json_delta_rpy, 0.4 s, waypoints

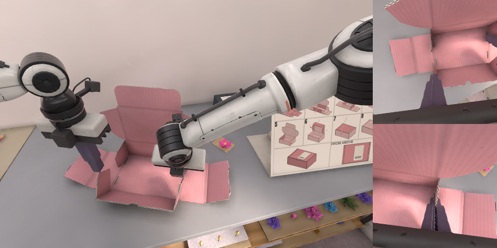R 484 -8 21, 39 -7 -92, -18 -98 0, 2. L 439 222 116, 1 0 -100, -19 -98 0, 0. Base. Camera 153 -4 500, 76 -3 -65, -4 -100 0

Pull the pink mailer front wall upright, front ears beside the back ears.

{"right": {"position": {"x": 1.2, "y": -1.3, "z": -5.6}, "rotation": {"roll": -0.1, "pitch": 0.8, "yaw": -0.2}}, "left": {"position": {"x": 4.9, "y": -0.9, "z": -17.9}, "rotation": {"roll": 0.0, "pitch": 0.5, "yaw": 0.0}}, "base": {"forward": -0.2, "left": 0.1, "turn_left": 0.0}}
